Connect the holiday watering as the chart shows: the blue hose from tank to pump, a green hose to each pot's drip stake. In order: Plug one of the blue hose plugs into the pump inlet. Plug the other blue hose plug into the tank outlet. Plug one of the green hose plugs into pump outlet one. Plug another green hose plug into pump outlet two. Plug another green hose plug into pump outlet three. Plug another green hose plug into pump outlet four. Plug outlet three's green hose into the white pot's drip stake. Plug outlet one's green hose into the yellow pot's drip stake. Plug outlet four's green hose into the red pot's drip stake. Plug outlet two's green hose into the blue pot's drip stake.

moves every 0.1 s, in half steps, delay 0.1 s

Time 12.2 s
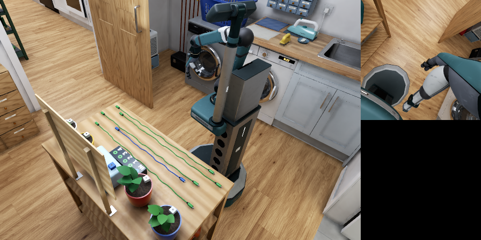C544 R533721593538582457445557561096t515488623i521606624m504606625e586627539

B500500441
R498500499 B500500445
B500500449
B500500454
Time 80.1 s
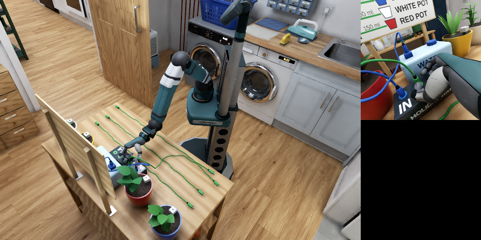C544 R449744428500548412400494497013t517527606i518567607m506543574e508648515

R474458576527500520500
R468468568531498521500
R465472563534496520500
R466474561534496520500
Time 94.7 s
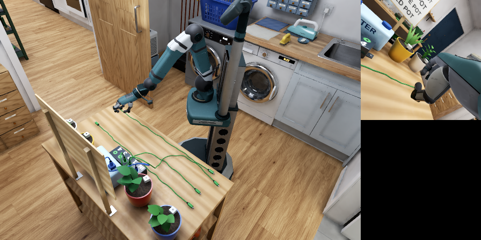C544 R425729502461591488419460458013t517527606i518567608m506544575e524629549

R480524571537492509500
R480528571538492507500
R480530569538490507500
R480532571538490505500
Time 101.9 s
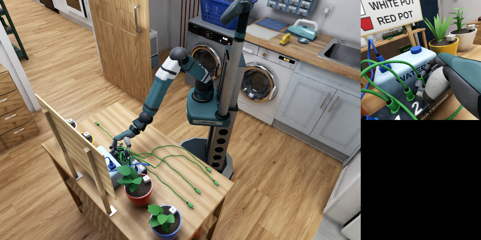C544 R433743437495557418400499506003t518533606i518559608m507545564e505647520

R499508502500500500500
R499508502
Rt500503498i501495497
Rt500504498i501494497
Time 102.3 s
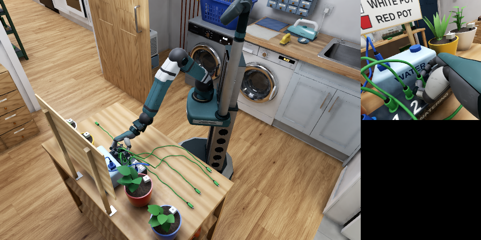C544 R433744437495557418400499506003t518533606i519559608m507545564e504648519

Rt500505498i501493497m500500499
Rt500506497i501492496
Rt500509496i502489495
Rt501516491i503483489m500500501
R502506501t502521487i505479485
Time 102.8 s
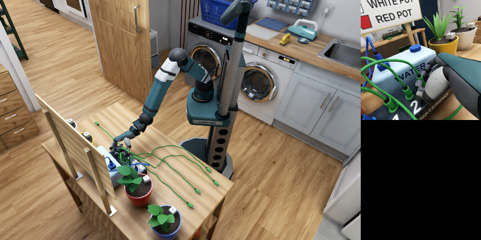C544 R433744437495557418400499506003t518533606i519559608m507545563e504648519

R501508502
R501510502t502522487i504478485m500500499
R504514501t502522486
R504518501
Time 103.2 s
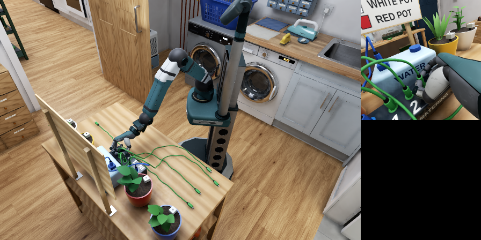C544 R433745438495557418400499506003t518533606i518558608m507545564e504649519

R504520501
R506522502
R505524504
R507526504
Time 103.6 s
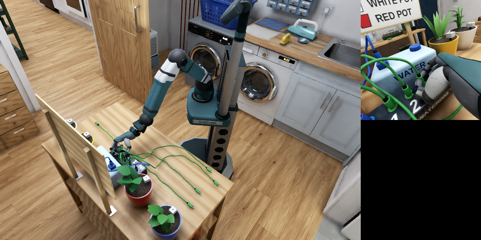C544 R433745437494557418400499506003t519534606i518559608m507545563e503649518

R508520502
R506522502
hold
hold
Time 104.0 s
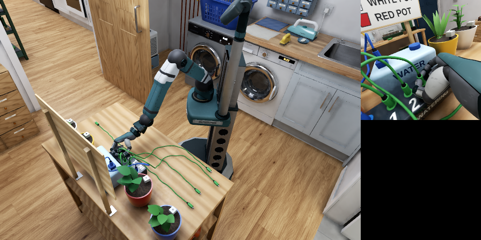C544 R433747438494556418400498506002t519534606i519559608m507545563e503650518

R504508501501500498500
R502498501500500500500
R500494500
hold
hold
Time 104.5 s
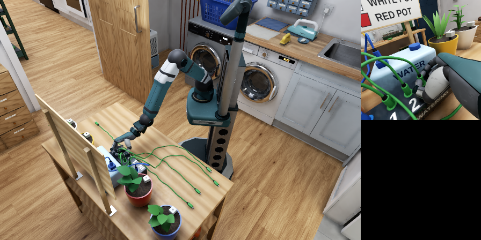C544 R433746438494556418400498506002t519534606i518559609m507545563e503650518

hold
hold
R502500501t501512494i502487493
R501504502t501500500i500499500
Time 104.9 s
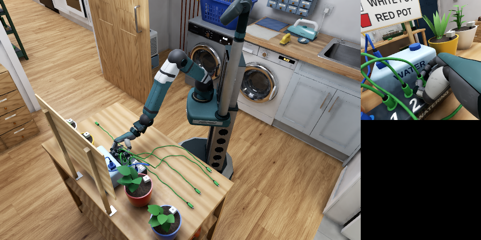C544 R433746437494556418400498506002t518535606i518559609m507545563e503650518

Rt500498500i500502500
Rt500495500i500504500
R500504500t499491501i499510499m500499503
Rt499491502i499510498m500499507
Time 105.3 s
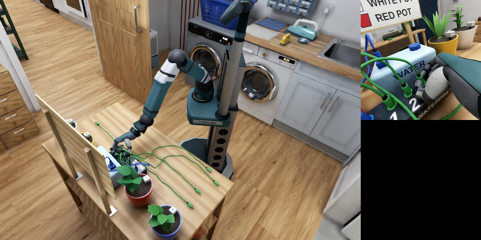C544 R433746438494556417400498506006t518532606i518561609m507545563e503650518

Rt499497500i499505498m500499508
Ri500500499m500499507
Rm500500505
hold
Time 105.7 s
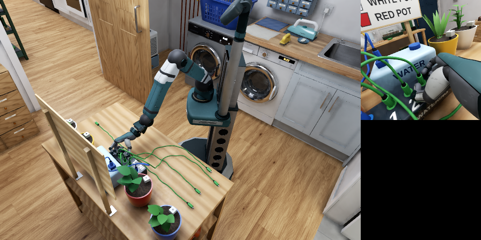C544 R433747438494556418400498506016t517526607i517569607m507543571e503650518

R501496504
R502482521502502501500t500503499i500498499
R502466542505502504500t500499500i500500501m500500501
R495452561514500510500t500502499i500497499m499500500
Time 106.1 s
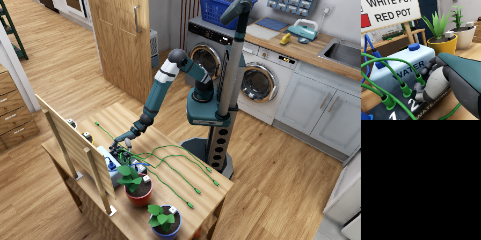C544 R433745439494557418400498506014t517527606i517568607m507544574e504648519

R486446571523498515500t500499500i500500501m500500501
R476454562530494517500
R469466549532492518500t500499501
R465472542532490520500
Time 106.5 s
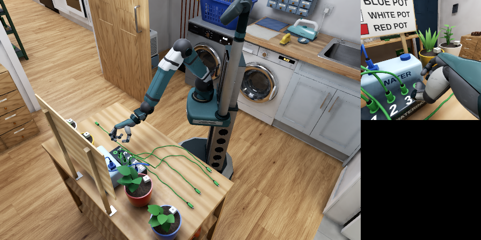C544 R431735453489567427401487503013t517527606i517567608m506543574e510640529

R466474540532490518500
R466474540532488518500
R464478540533488516500
R463482541533488516500
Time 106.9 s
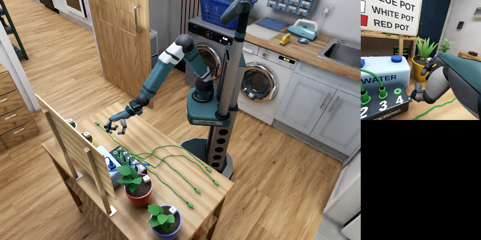C544 R423730462484581444404475491013t517527606i517567608m507543575e511637535

R466486540533486516500
R466490540533486516500
R466494538534486514500
R466500540534486514500
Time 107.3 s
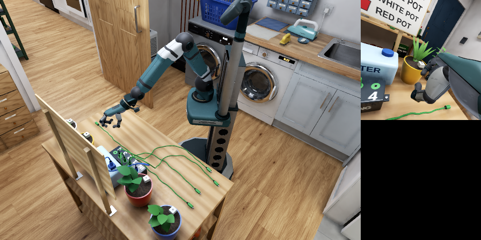C544 R416728471478590463409468475013t517527606i517567608m507543575e511636538

R466506538532486511500
R468512539532484511500
R468514539534484512500
R468518539532484511500
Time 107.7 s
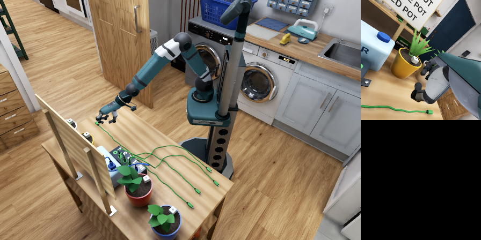C544 R409728479474595481415468459013t517527606i517567608m507543575e509637539

R466522538532482511500
R469528537533482509500
R469530537533482509500
R471532537533482509500
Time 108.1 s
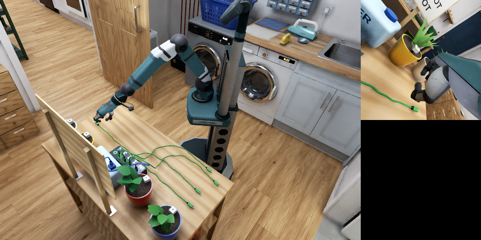C544 R402734488466594503425475439013t517527606i517567608m507543575e504640539

R468534539533482509500
R468534539531480509500
R469536537531480509500
R471542537527482506500
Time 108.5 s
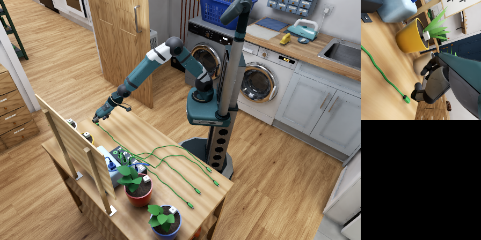C544 R396740496460590517434485426013t517527606i517567608m507543575e498644539

R472546533524486505500
R476544524517490505500
R482538518512494503500
R491522510
